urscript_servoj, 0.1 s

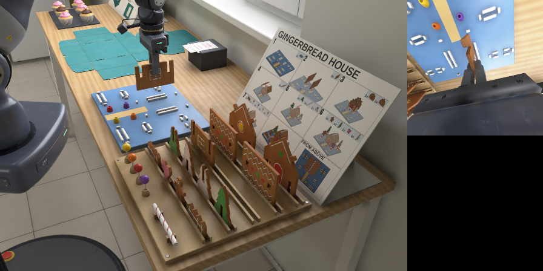R joints -55 47 80 0 53 24, 348 404 103, 0 0 -100, -51 86 0, 7. Torso joints 521. Base. Camera 578 -691 620, -6 82 -57, 100 8 1
servoj([-0.9513, 0.8207, 1.3976, -0.0008, 0.9268, 0.4133])
rq_move(240)
set_torso([0.521])
set_base([0.000, 0.000, 0.0000])

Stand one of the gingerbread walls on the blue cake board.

servoj([-0.9514, 0.8268, 1.3985, -0.0009, 0.9198, 0.4135])
